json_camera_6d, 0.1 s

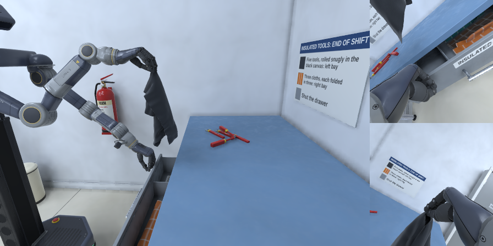R -126 -211 775, 73 63 26, 69 -67 -29, 0, tips 14 43 125, 27 48 125, 4 53 127, -13 47 122, -27 49 109. L -186 232 994, 14 96 24, -98 11 14, 0, tips 15 -41 124, 21 -51 126, 4 -48 124, -12 -51 122, -27 -53 109. Base. Camera 1282, -4 -95 -30
{"right": {"position": [-0.126, -0.211, 0.775], "rotation": [0.009, -0.394, 0.919, 0.687, -0.666, -0.292], "gripper": 0.000, "thumb": [0.014, 0.043, 0.125], "index": [0.027, 0.048, 0.125], "middle": [0.004, 0.053, 0.127], "ring": [-0.013, 0.047, 0.122], "little": [-0.027, 0.049, 0.109]}, "left": {"position": [-0.186, 0.232, 0.994], "rotation": [-0.112, 0.253, -0.961, -0.984, 0.107, 0.143], "gripper": 0.000, "thumb": [0.015, -0.041, 0.124], "index": [0.021, -0.051, 0.126], "middle": [0.004, -0.048, 0.124], "ring": [-0.012, -0.051, 0.122], "little": [-0.027, -0.053, 0.109]}, "base": [0.000, 0.000, 0.000]}

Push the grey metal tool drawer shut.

{"right": {"position": [-0.126, -0.211, 0.775], "rotation": [0.009, -0.393, 0.919, 0.688, -0.665, -0.291], "gripper": 0.000, "thumb": [0.018, 0.071, 0.113], "index": [0.019, 0.036, 0.119], "middle": [0.005, 0.044, 0.122], "ring": [-0.013, 0.048, 0.122], "little": [-0.027, 0.049, 0.109]}, "left": {"position": [-0.179, 0.233, 0.993], "rotation": [-0.112, 0.253, -0.961, -0.984, 0.110, 0.144], "gripper": 0.000, "thumb": [0.015, -0.045, 0.123], "index": [0.021, -0.048, 0.124], "middle": [0.004, -0.049, 0.124], "ring": [-0.012, -0.052, 0.122], "little": [-0.027, -0.053, 0.109]}, "base": [0.000, 0.000, 0.000]}
